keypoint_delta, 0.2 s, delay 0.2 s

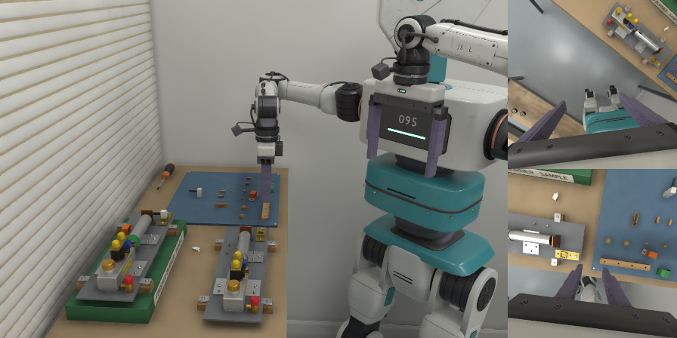R 34 561 1208, 0 100 -1, 7 1 100, 48. L 303 340 891, 0 100 0, -65 0 76, 128. Base. Camera 664, 0 37 93, 100 0 0

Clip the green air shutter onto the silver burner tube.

R511509624500501503500500503 L500500500500500500500500500 B500500500
